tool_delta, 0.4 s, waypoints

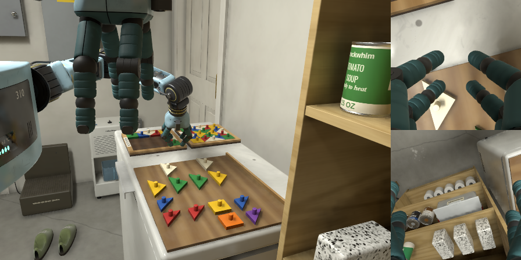R -76 75 307, 0 100 0, -3 0 100, 112, tips 19 -66 131, 19 66 131, -19 66 131, -19 -66 131. L -58 373 978, -5 90 43, 99 0 10, 23, tips 19 20 132, 19 -20 131, -19 -20 131, -19 20 131. Base. Camera 473, 1 32 95, 100 -2 0

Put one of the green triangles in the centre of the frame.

R500499500500500500500 L365566464496499507500t500500500i500500500m500500500r500500500 B500500500
